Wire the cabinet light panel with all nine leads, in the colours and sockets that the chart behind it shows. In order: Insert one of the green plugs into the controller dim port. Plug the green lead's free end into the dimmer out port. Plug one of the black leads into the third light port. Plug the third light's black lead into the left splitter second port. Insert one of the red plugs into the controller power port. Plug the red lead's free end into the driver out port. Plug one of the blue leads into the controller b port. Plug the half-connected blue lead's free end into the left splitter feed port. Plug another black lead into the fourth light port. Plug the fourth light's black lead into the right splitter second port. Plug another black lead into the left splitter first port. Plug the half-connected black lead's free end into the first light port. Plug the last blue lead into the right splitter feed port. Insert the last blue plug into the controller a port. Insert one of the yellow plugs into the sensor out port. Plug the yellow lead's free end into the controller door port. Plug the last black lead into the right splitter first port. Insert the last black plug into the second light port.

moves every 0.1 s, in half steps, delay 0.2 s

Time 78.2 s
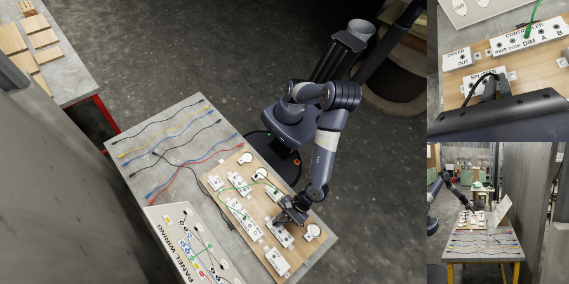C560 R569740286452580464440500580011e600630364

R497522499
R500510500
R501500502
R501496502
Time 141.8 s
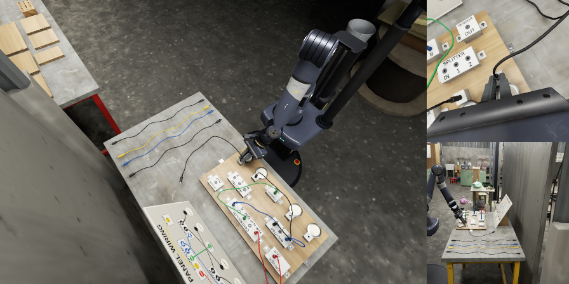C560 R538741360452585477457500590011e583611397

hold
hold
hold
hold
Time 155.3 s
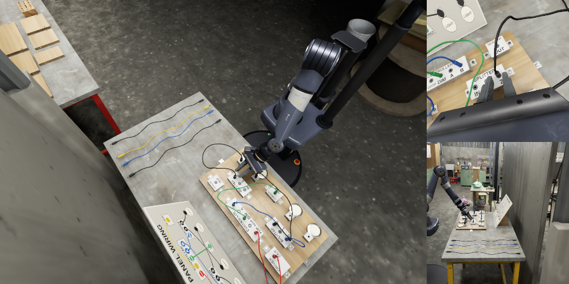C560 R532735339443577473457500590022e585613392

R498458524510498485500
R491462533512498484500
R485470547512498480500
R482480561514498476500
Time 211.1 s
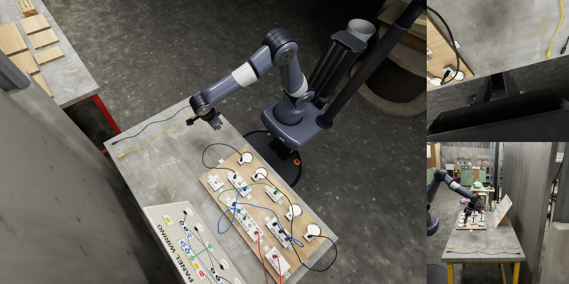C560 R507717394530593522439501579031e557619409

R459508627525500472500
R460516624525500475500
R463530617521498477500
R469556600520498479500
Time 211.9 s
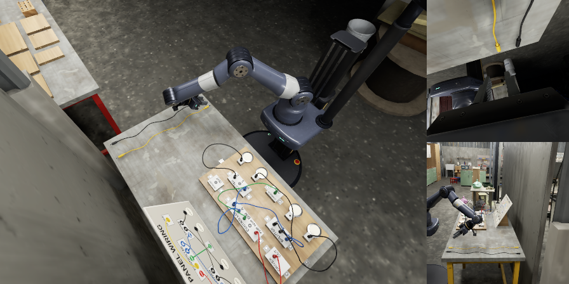C560 R491732443564561547440502580031e527647422

R514542513
R509522508
R504508502
hold
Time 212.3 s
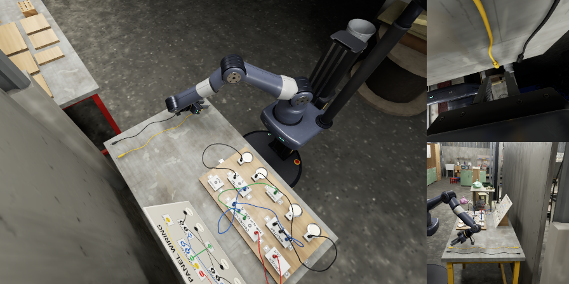C560 R494744447565558549439501579031e522657424

R502500499
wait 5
R504498500
hold
hold
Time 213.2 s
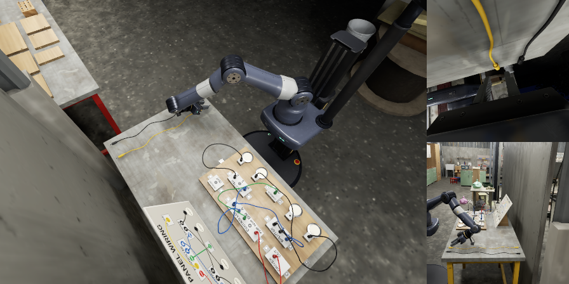C560 R493745447565558549439501579031e522657424

hold
R506512506502500499492
R511522512
R509526511503502501500
R503522505
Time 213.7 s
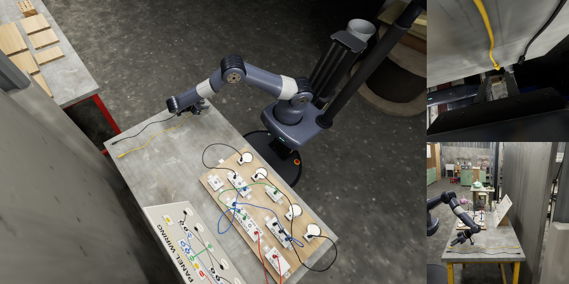C560 R494745447565558549439501579031e521658424

R500516500
R502510499
hold
hold
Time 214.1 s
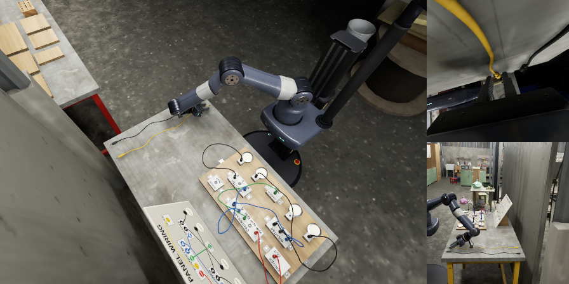C560 R495751449565557550440499580023e520661424

R503502501500500500477
hold
hold
hold
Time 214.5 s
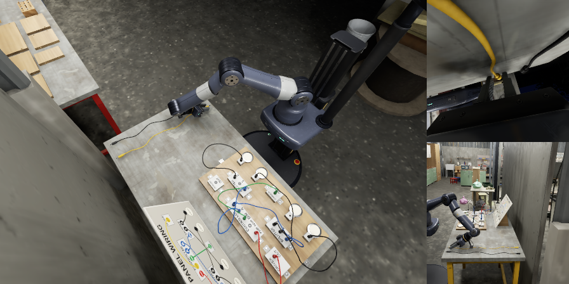C560 R495751449565557550440499580022e520661424

hold
hold
R501476502
R502450496502500503500
R504424486506498510500
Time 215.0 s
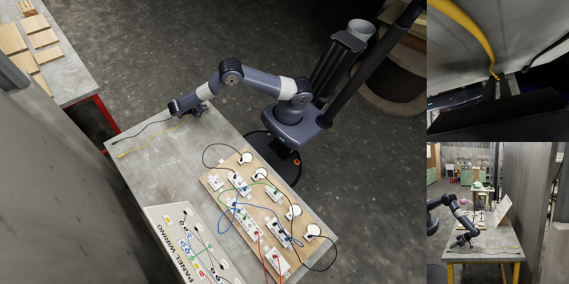C560 R495751449566557550440500580011e520661424

R504410479508496518500
R505396468509494527500
R508394457510492534500
R509404435511492540500
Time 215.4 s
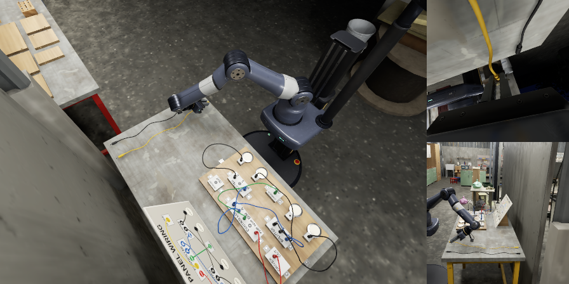C560 R495739447562559552439494579011e526648422

R510424416508494543500
R511446397504494548500
R511464386501494550500
R513480380495496551500
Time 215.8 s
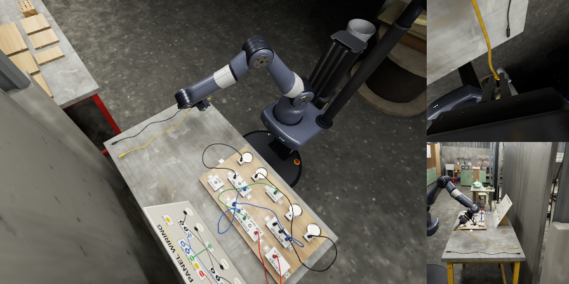C560 R496717432538570560440469574011e543628414

R512492378489496554500
R513496380482496554500
R512498378477496552500
R511500377472496548500
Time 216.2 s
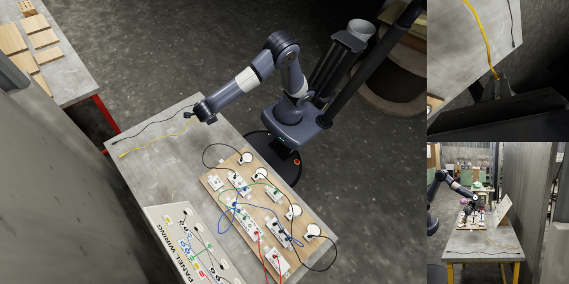C560 R499711406505580560454449573011e559619405

R512500378467498544500
R511500377463498540500
R511500377460496534500
R510502375457496529500
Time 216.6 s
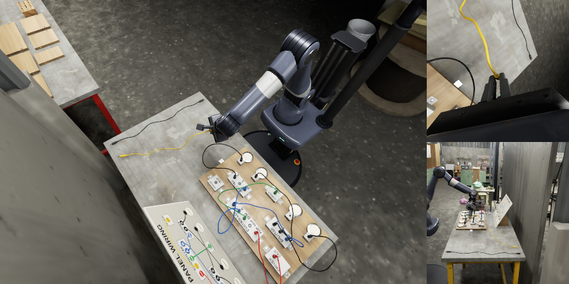C560 R501711379473586543471450582011e571614401

R510500375456496525500
R509504378460496518500
R508512380460496514500
R508542408464496509500
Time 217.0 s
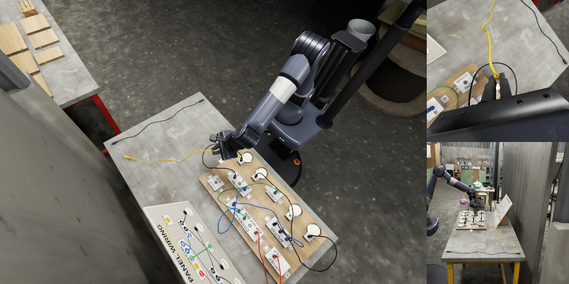C560 R504711352453587516479471593011e577613397

R509572442469496506500
R507588475479498503500
R506582499488498502500
R505562509
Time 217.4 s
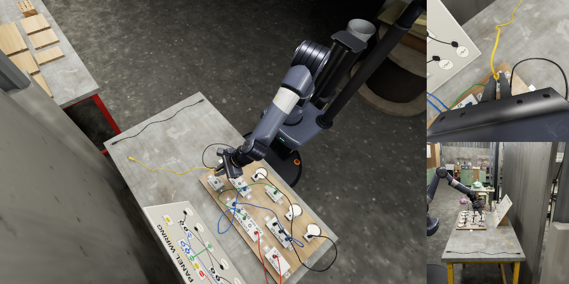C560 R506718333446584494478492597011e576617390

R502540508
R500522504
R500510504
hold
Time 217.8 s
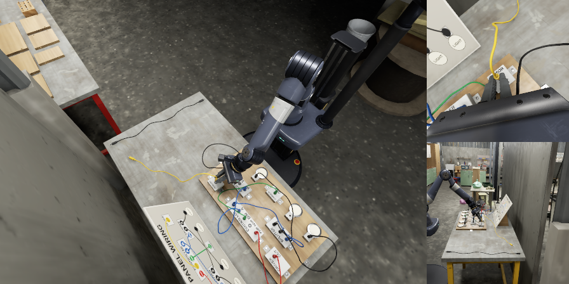C560 R508734331445583487477500597011e572621385

hold
R499500503
hold
hold
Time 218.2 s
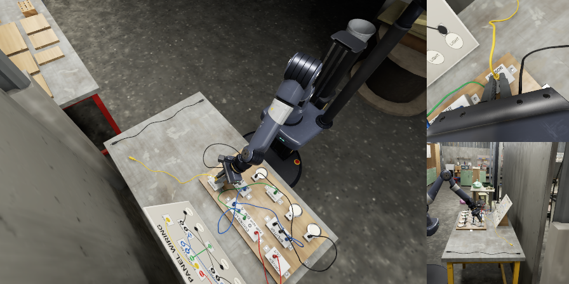C560 R508736332445583487477500597011e572622384

R501498502
hold
hold
hold
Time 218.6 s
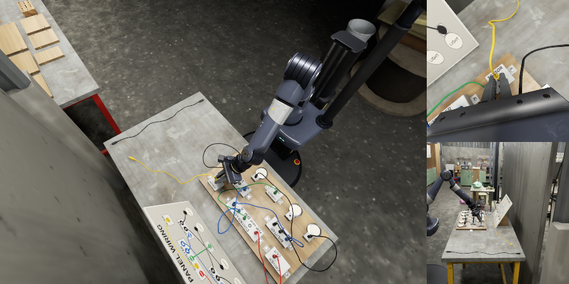C560 R508736332445583487477500597011e572622384

hold
R500498504
hold
R499498503
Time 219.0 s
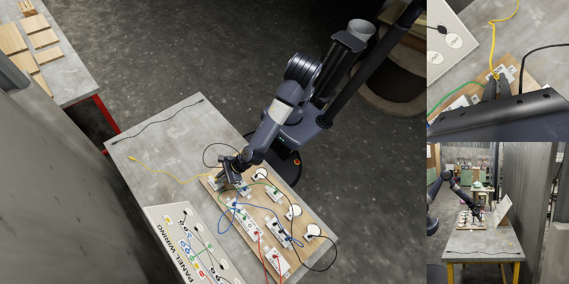C560 R508736332445583487477500597011e572622384

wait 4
R501498502
R502498499
R502502499
R501504502
R501506502
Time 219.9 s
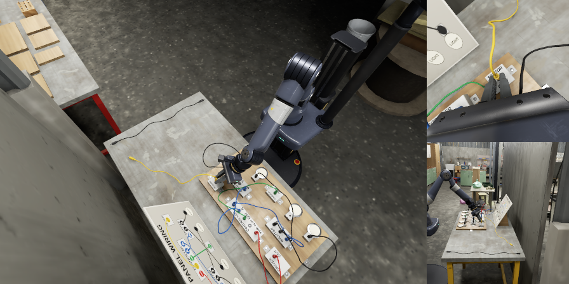C560 R508736332445583487477500597011e572622384

R501508502
R501514502
R501520502499500498500
R498522501
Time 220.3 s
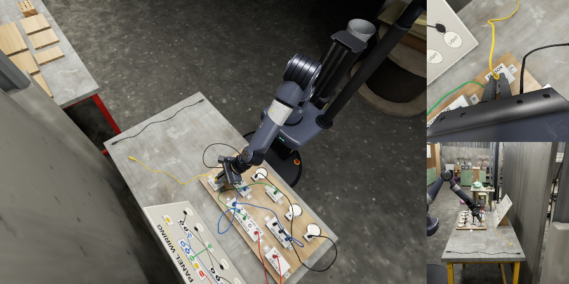C560 R508737332445583487477500597011e571623383

R498522501
R497524499
R496522500
R496524500
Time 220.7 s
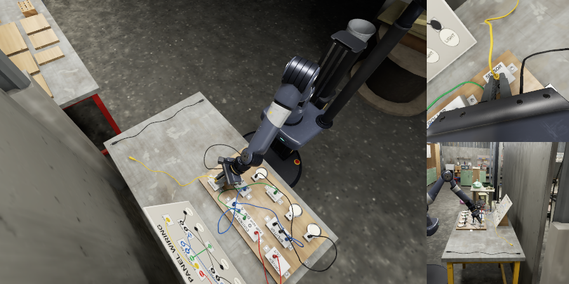C560 R508740332445583487477500597011e570624381

R497522499
R498510501
R501498502
R501496502
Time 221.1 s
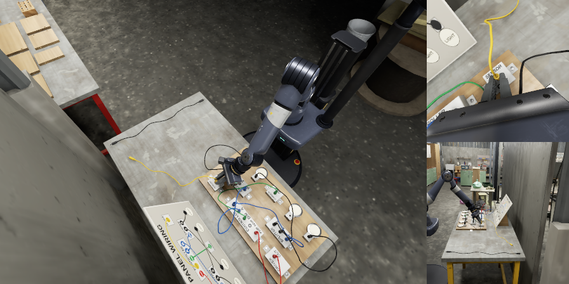C560 R508741332444582487477500597011e570625381

hold
hold
R501494502500500500511
hold
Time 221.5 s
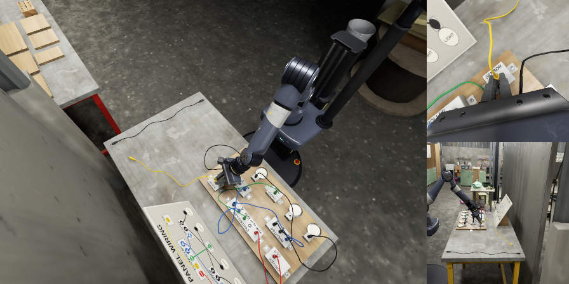C560 R508740332445583487477500597011e570624382

hold
R501500502
R501500502
hold
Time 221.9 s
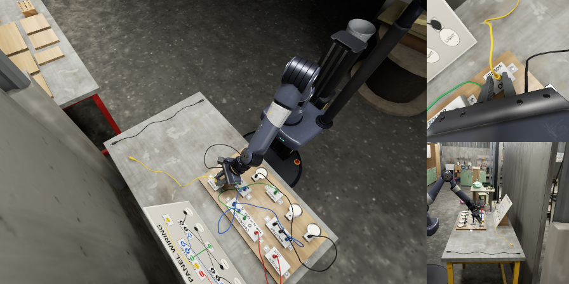C560 R508740332446583487477500597022e570624382

hold
R510478506
R519452510500498500500
R517424513509486504500
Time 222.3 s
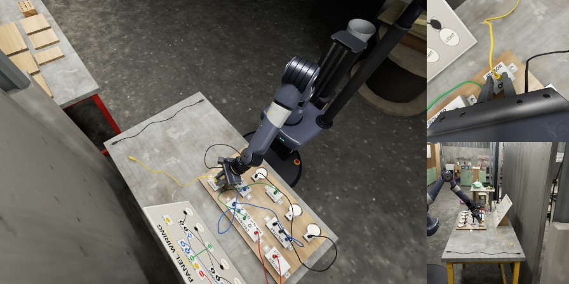C560 R508740332446583487477500597022e570624382

R502408515518474508500
R459422521526462510500
R416448527533452514518
R396472531537448516500
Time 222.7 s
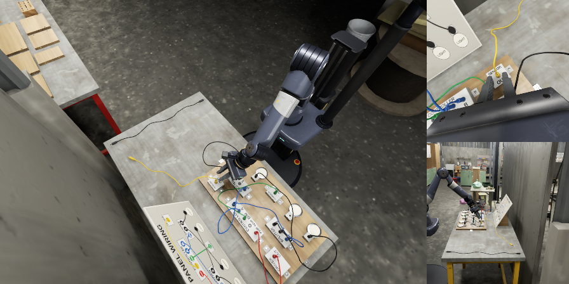C560 R510728333445582487470495595022e577616390

R398486530539448517500
R404492529541448516500
R410496528542448518500
R414496526542450518500
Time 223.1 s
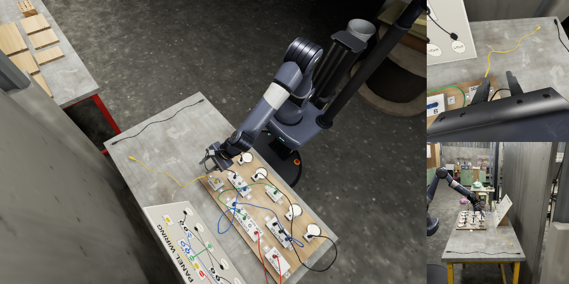C560 R491718339441579487439466571040e571617394

R417498524542450518500
R422498524542452518500
R422498524545454518500
R422498524545454518500
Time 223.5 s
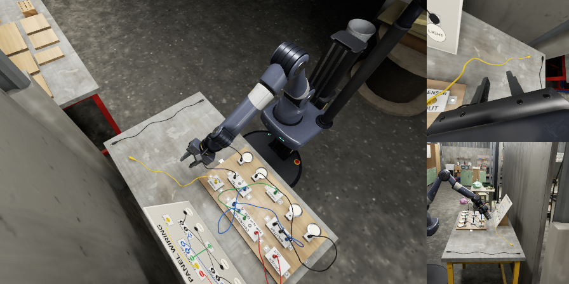C560 R474718344437576488425444536040e562621395

R423498523544454517500
R424496524546456516500
R422498525548458516500
R420498525551458517500
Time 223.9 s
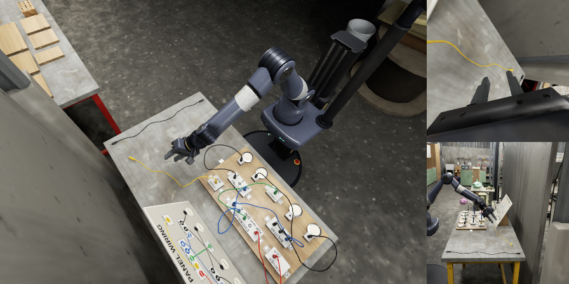C560 R454718350431571489431430482040e553627395

R420498525550458515500
R417500524550460515500
R415506525552460514500
R414514526554460513500
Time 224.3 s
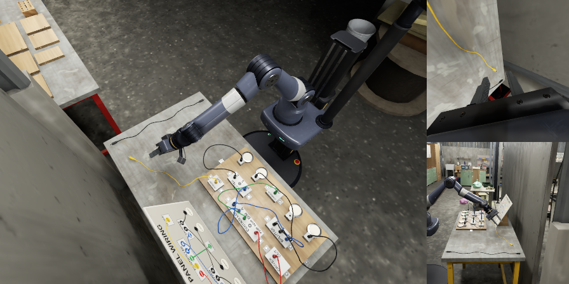C560 R437718354426567491451438439040e544635396

R414524526554462513500
R420548525554464513500
R433572520551466513500
R449586515544472512500
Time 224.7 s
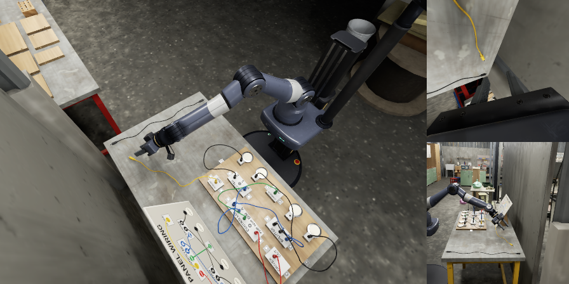C560 R420720359422563494476461411040e533649396

R463584512534480508500
R478562510519488505500
R484540509
R491520505
